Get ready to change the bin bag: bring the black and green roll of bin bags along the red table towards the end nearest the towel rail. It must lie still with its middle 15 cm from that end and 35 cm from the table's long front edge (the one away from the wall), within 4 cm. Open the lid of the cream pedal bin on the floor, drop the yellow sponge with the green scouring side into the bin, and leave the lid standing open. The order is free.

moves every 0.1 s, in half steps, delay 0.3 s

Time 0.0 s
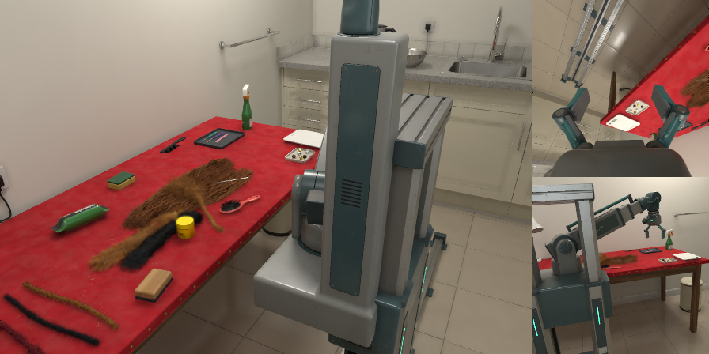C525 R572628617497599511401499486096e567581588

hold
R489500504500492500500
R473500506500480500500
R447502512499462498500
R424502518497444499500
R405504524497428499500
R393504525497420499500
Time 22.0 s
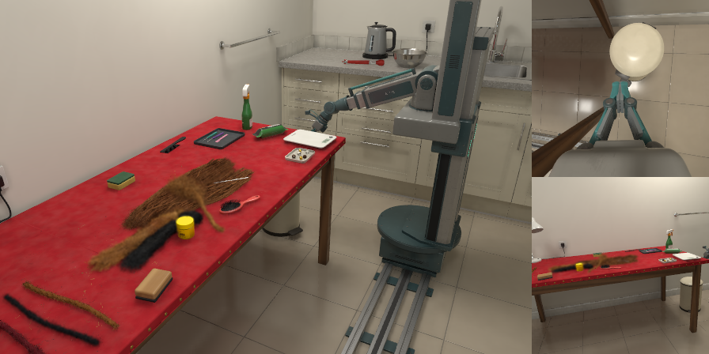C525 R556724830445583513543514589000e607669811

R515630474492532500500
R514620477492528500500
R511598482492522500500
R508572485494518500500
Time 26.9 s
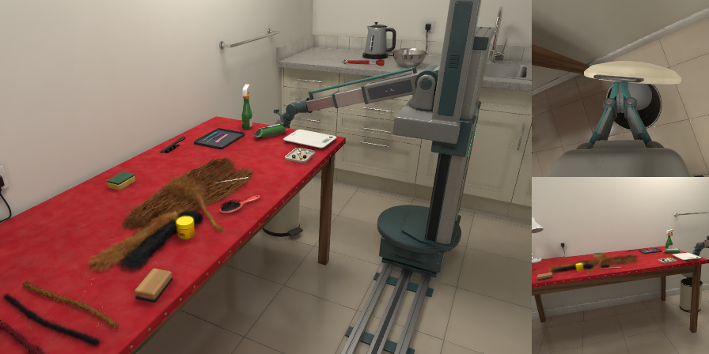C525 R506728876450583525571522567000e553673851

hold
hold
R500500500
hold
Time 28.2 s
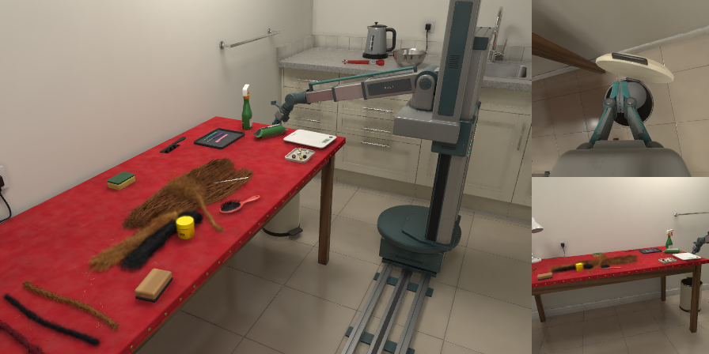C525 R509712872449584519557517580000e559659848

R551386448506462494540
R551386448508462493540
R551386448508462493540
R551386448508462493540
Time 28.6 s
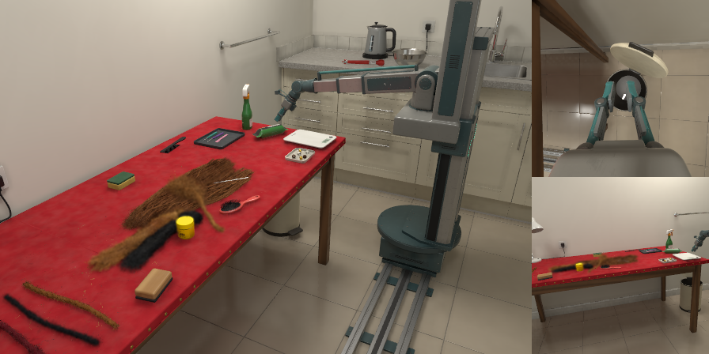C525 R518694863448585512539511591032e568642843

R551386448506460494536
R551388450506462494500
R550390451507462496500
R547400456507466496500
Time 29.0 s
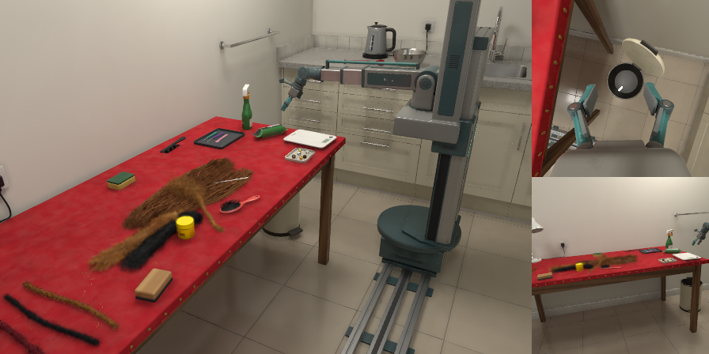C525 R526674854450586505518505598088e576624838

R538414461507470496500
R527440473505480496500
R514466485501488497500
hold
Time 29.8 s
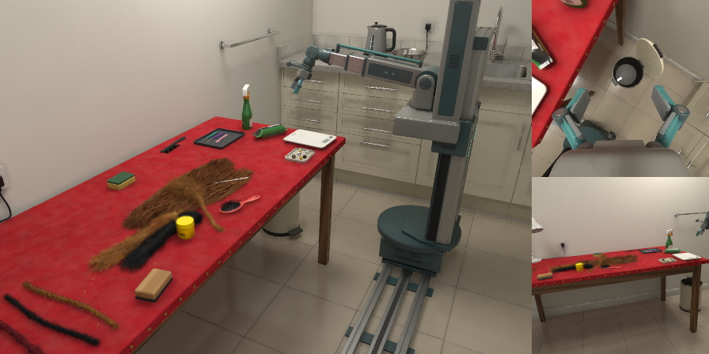C525 R536653845453588497493500600096e584606833

B500509500
B500517500
B500524500
B500531500
B500537500
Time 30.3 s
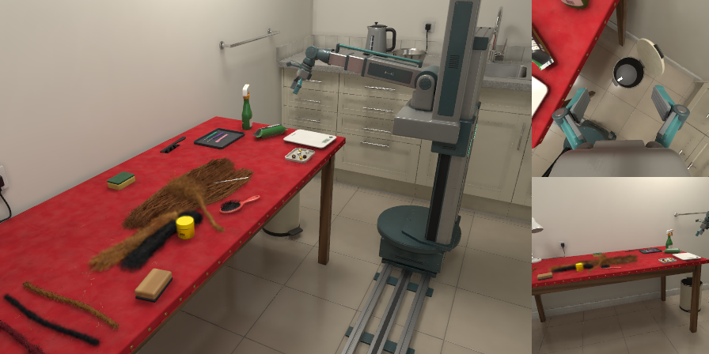C525 R535653843453588497493500600096e582606830

B500543500
B500549500
B500554500
B500559500
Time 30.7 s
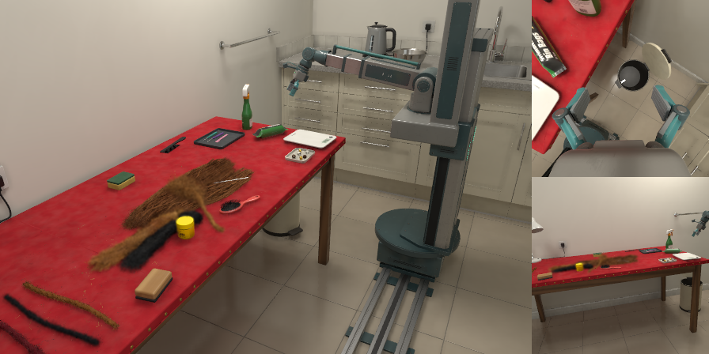C525 R528653831453588497493500600096e575606818

B500563500
B500567500
B500571500
B500573500
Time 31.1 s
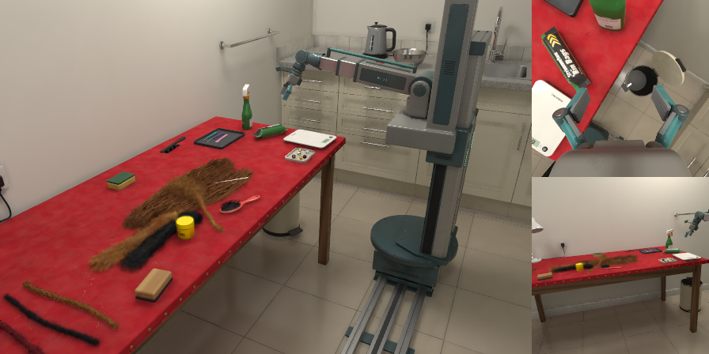C525 R517653811453588497493500600096e563606797

B500575500
B500576500
B501577500
B501578500
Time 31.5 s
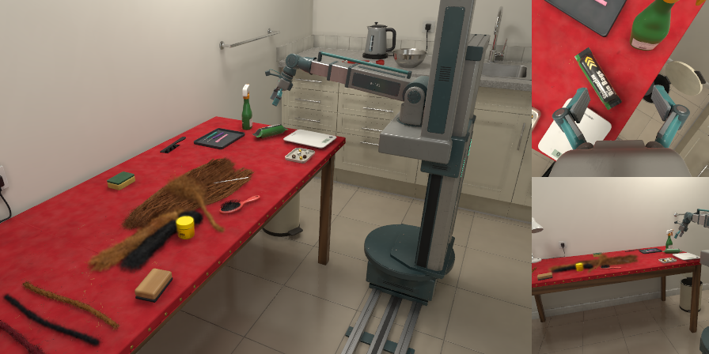C525 R503653785453588497493500600096e549606771

R500502500 B500577500
B499575499
B500573499
B501571500
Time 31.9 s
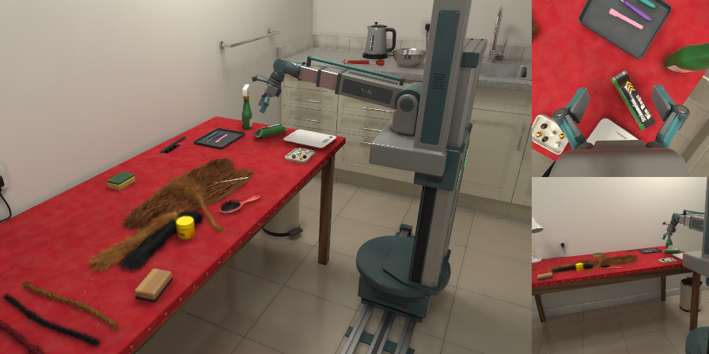C525 R487653758453588497493500600096e533606743

B500568500
B499564500
B500560500
B501555500
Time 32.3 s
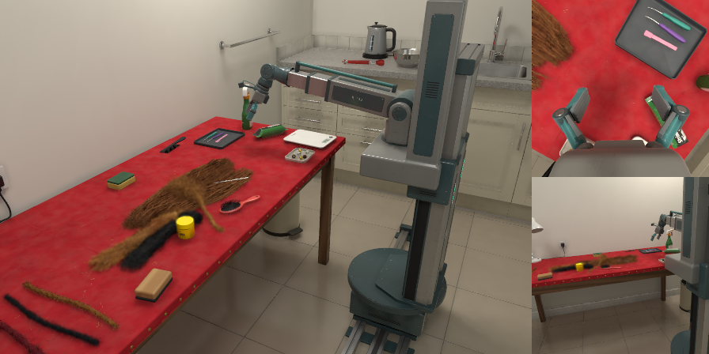C525 R473653732453588497493500600096e519606717

B500549500
B500543500
B500538500
B500532500
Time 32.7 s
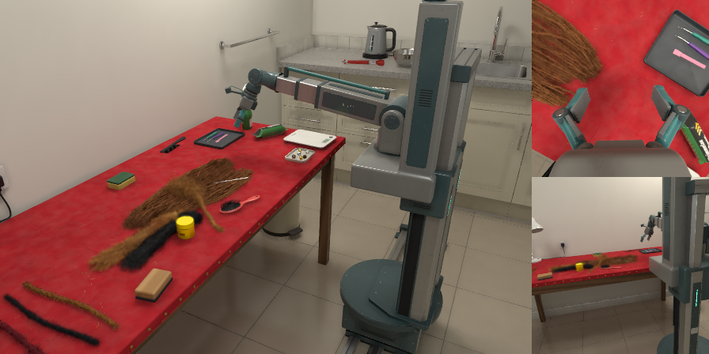C525 R461653711453588497493500600096e508606697

B500525500
B500517500
B500510500
hold
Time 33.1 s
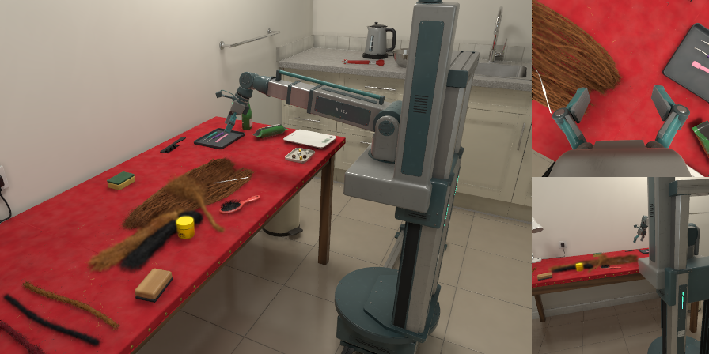C525 R454653697453588497493500600096e502606685

hold
hold
hold
hold
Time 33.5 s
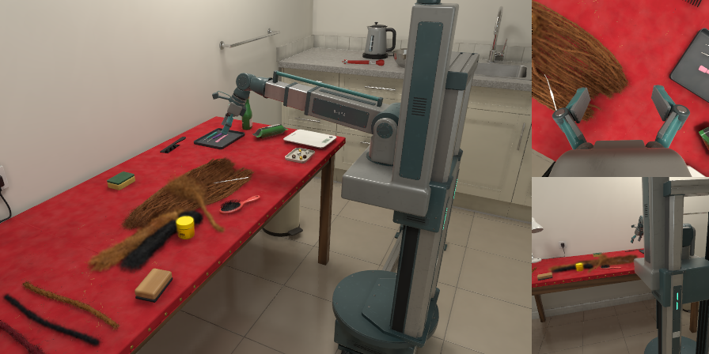C525 R452653695453588497493500600096e500606683

R470504491500490500500
R440508481501480502500
R401512470501468502500
R378516465501462504500
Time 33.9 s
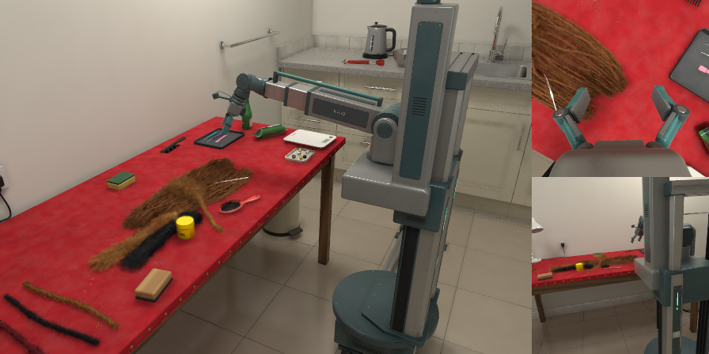C525 R453653695453588497493500600096e500606683

R366516460501458504500
R361518458501456504500
R358518457499454504500
R360516456499454504500
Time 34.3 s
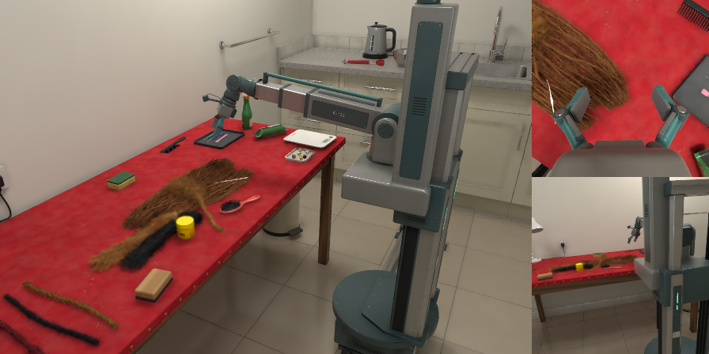C525 R437655690453588489476499597096e482608684

R359516458499454504500
R361516458499454504500
R361518458501454504500
R360518456501454504500
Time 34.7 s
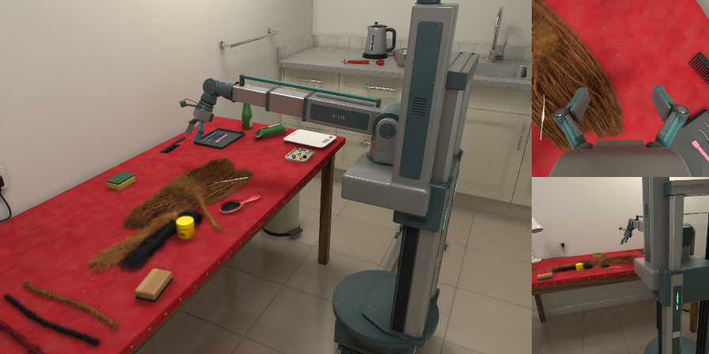C525 R414658683456587477452499587096e458610685

R359518458501456504500
R361516458499456504500
R366516460499458504500
R377516463499460503500
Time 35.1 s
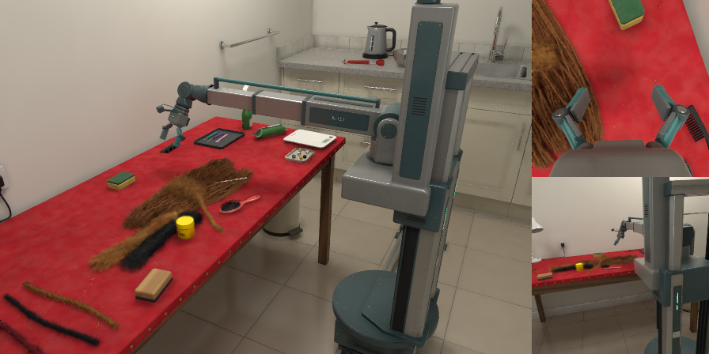C525 R390661676462586467430497572096e432613685

R398514469501466502500
R424510478501474502500
R456504487
R479502492
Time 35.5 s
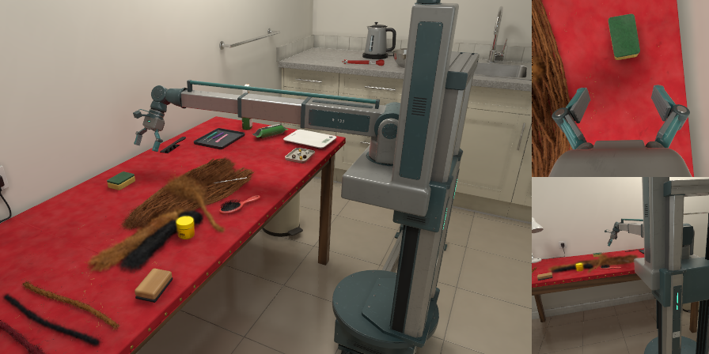C525 R368663669470585458415496553096e407616685

R495500497
hold
hold
hold
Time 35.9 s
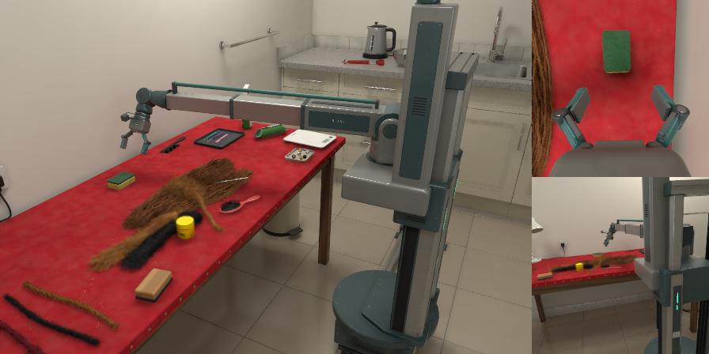C525 R361665667473585456411495545096e400616684

hold
hold
R501500502
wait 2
R492514482
R484530461
R474548439
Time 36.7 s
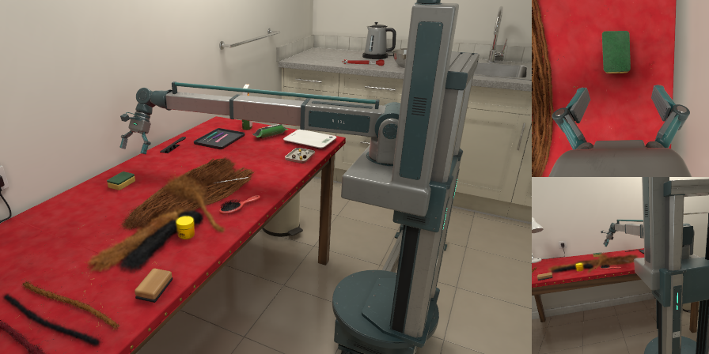C525 R361664667473585456411495545096e400616685

R472556431
R473558435
R476558443
R477554455
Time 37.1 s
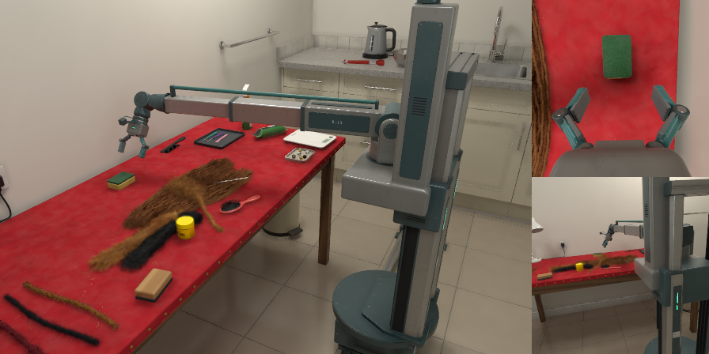C525 R358669661473585456411495545096e397622678

R479552460
R483550467
R486544475
R491528484
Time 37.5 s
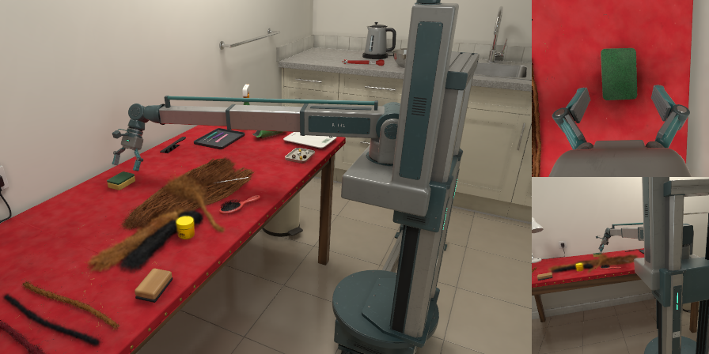C525 R354679652473585456411495545096e393630670

hold
hold
R500502500
hold
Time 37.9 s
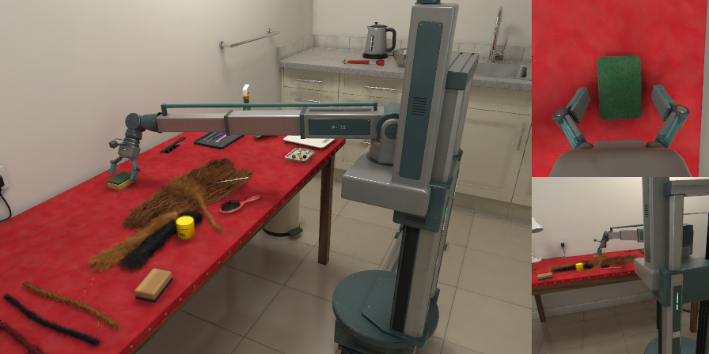C525 R352685648473585456411495545096e392635667

hold
R500500500500500500460
R500500500500500500460
R500500500500500500460
R500500500500500500460
R500500500500500500460
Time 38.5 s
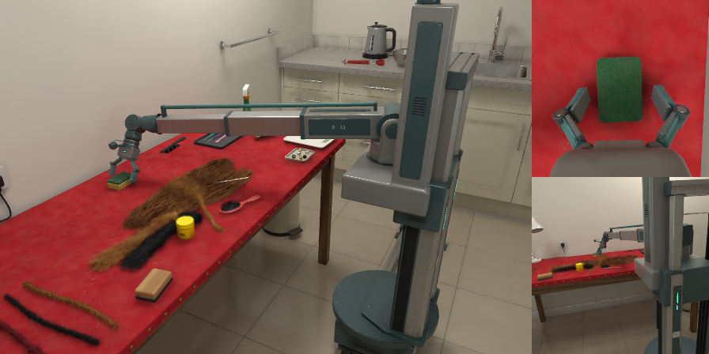C525 R352686648473585456411495545096e392636667

R500500500500500500469
hold
hold
hold
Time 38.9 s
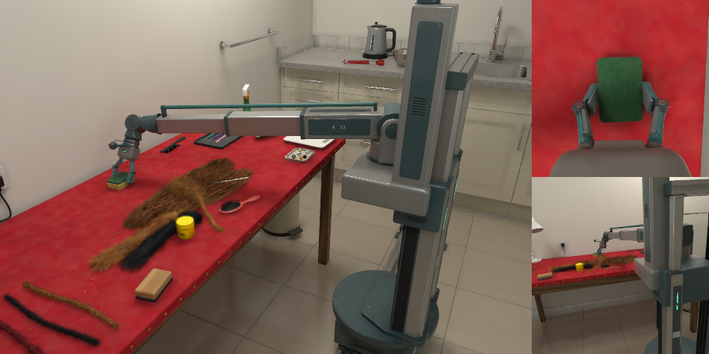C525 R352686648472585456411495545055e392635667

hold
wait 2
R501480504500504500500
R504452507499510498500
R511416515499520498500
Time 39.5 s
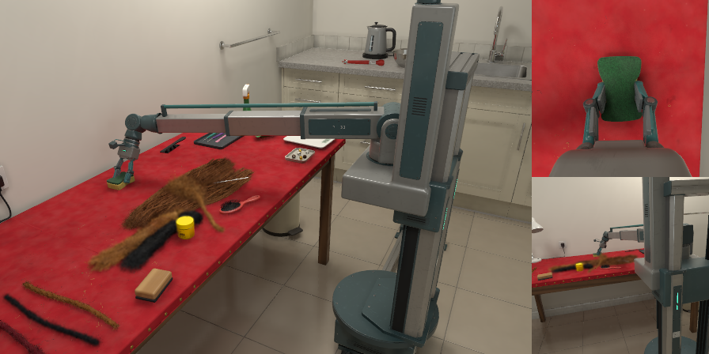C525 R352685648472585456411495545044e392635667

R522392523499526498500
R542386535499534498500
R566396542499536498500
R591418549499538496500
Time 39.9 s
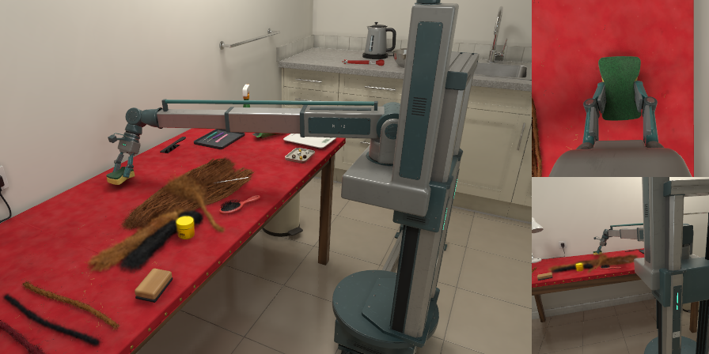C525 R353674650469585458415496553043e395625667

R609442554499536496500
R621468556501534496500
R625482557501532497500
R629490556501532497500
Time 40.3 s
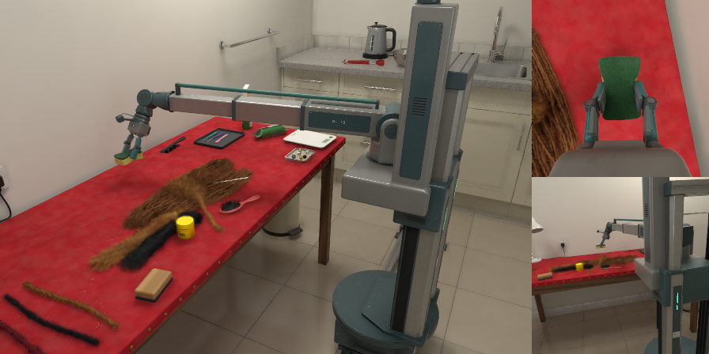C525 R366660657463586465428497570043e411612670

R629492556499532498500
R629492556499532498500
R629492556499530498500
R629492556499530496500
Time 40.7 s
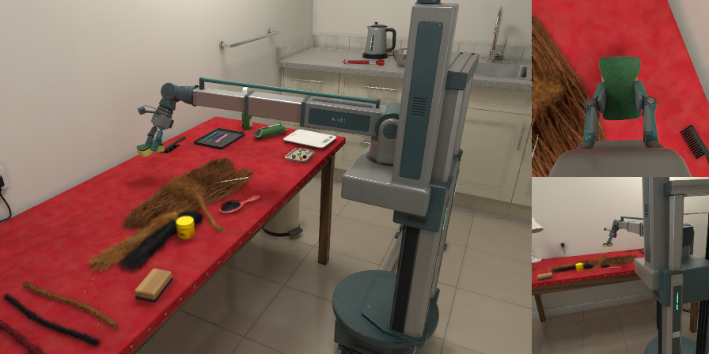C525 R387657666458586473442498582043e435609674

R629492556499530496500
R629494558501530496500
R629494556501530497500
R629494556501532497500
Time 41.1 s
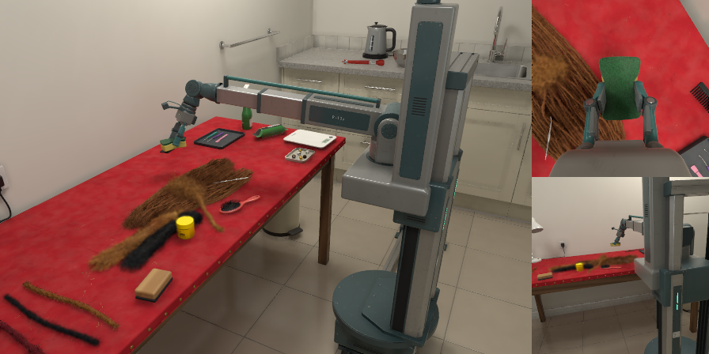C525 R409655676455587480458499591043e457608678

R629492556499532498500
R629492556499532496500
R624494553499528496500
R607494546501526496500
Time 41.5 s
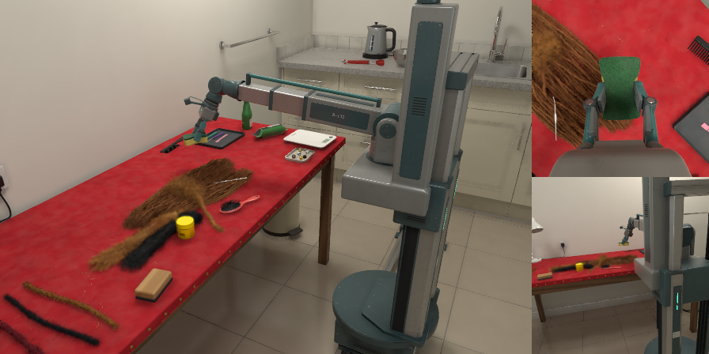C525 R430654685453587488475499597043e479607681

R585496538501520497500
R553496523
R527500512500506500500
hold
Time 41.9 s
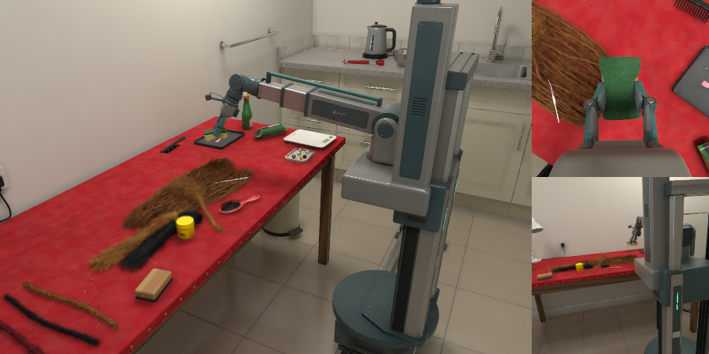C525 R449653693453588495490500599043e497606683

hold
hold
B500499500
B500496500
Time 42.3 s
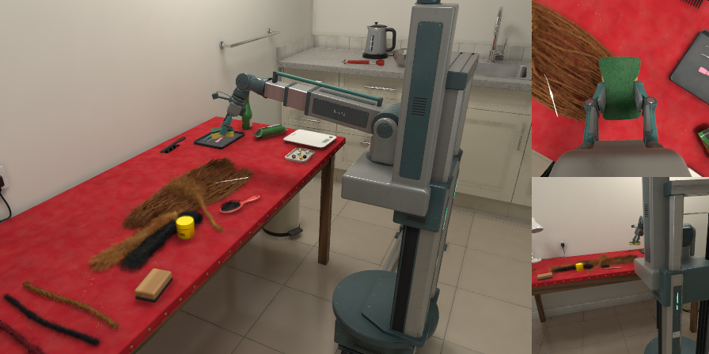C525 R452653695453588496492500600043e500606684

B500491500
B500484500
B500476500
B500469500
B500462500
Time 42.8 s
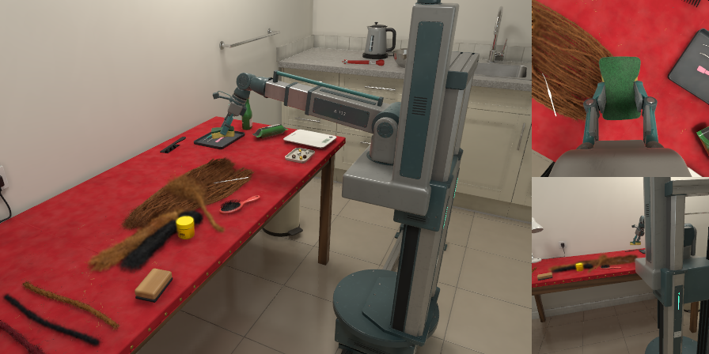C525 R454653697453588496492500600043e501606687

B500456500
B500451500
B500446500
B500441500
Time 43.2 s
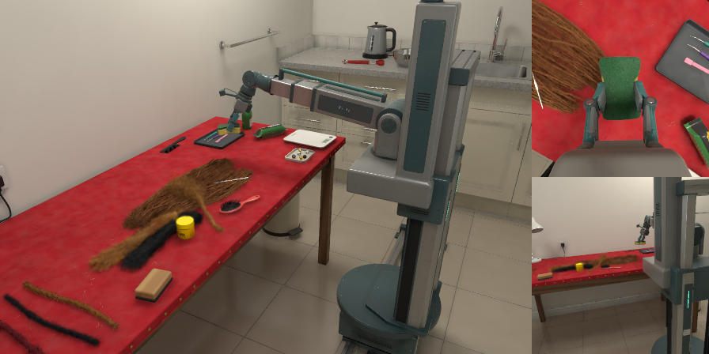C525 R461653710453588496492500600043e509606699

B500436500
B500432499
B500429499
B500427500
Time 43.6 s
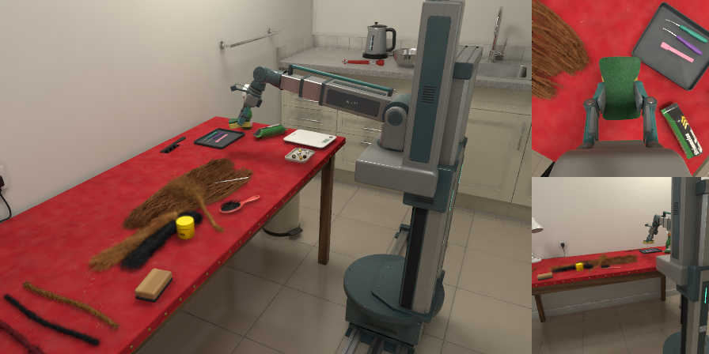C525 R472653731453588496492500600043e520606720

B500425500
B500423500
B500423500
B500423500
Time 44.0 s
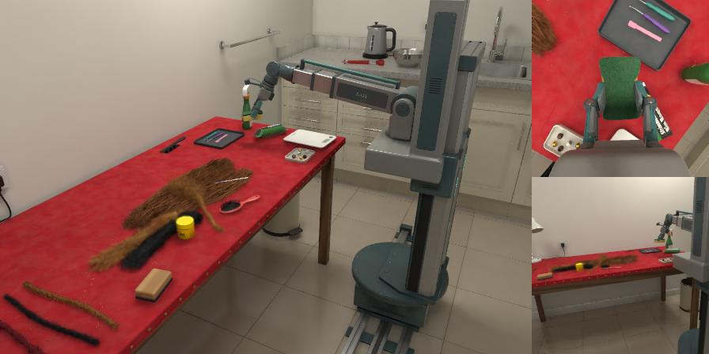C525 R487653758453588496492500600043e535606747

B500424500
B500424500
B500426500
B500429499
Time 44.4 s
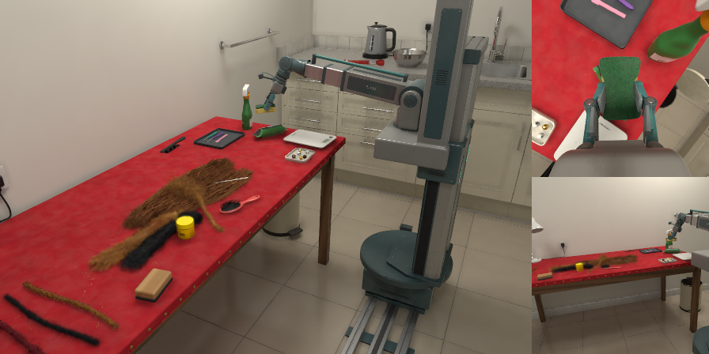C525 R502653785453588496492500600043e550606774

B500433499
B500437500
B500441500
B500446500
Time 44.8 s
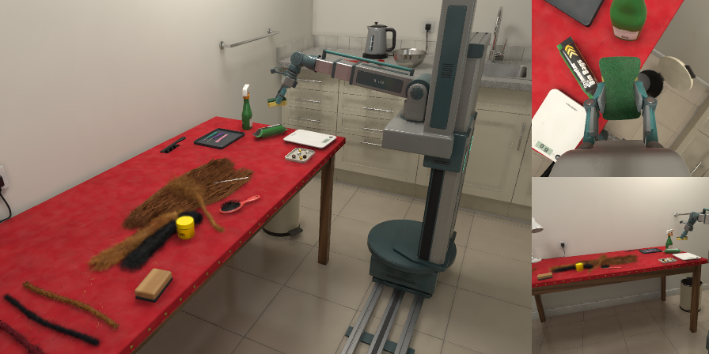C525 R517653811453588496493500600043e565606800

B500452500
B500457500
B500463500
B500470500
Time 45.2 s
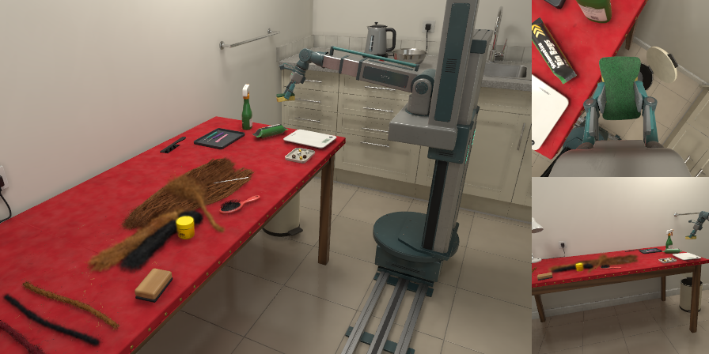C525 R528653831453588496492500600043e576606820

B500477500
B500484500
B500491500
hold
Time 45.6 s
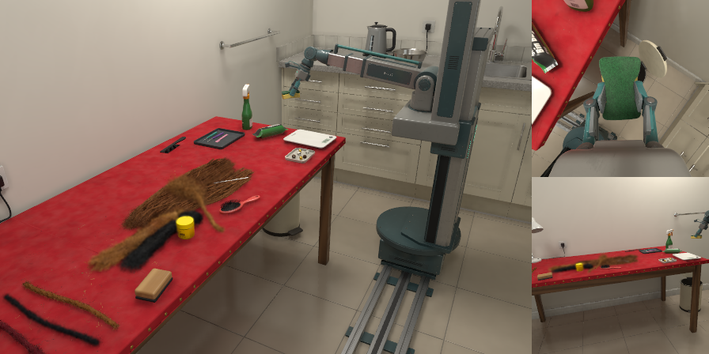C525 R534653843453588496492500600043e582606831

hold
hold
hold
R498528501500504500500
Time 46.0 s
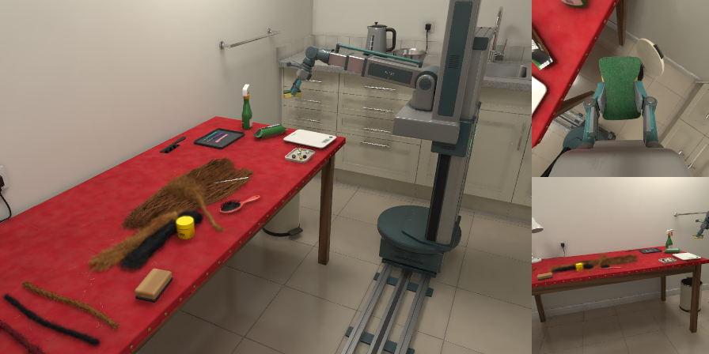C525 R535653844453588496492500600043e583606833

R497560503500508500500
R493598504500514500500
R493620504500516500500
R493632504500518500500
R493638504500520500500
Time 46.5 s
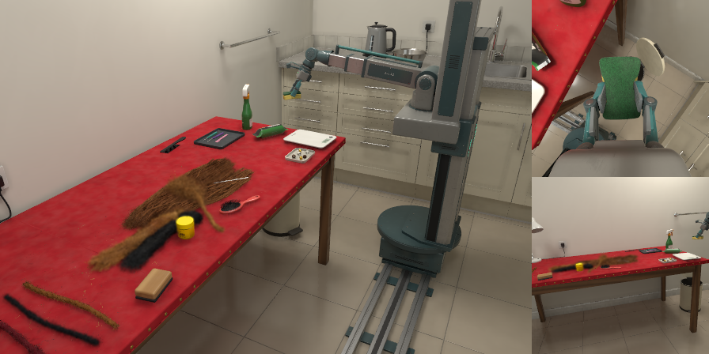C525 R535659845453588498495500600043e583612833

R492640507501520502500
R492640507500520500500
R492640507500520500500
R494640506500520500500
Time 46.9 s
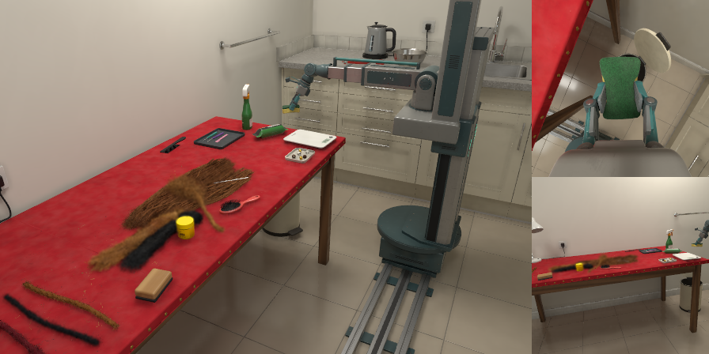C525 R534680846453588502506500600043e582631831

R494640506502520499500
R493640504500520500500
R491640505500520500500
R489640506500520500500
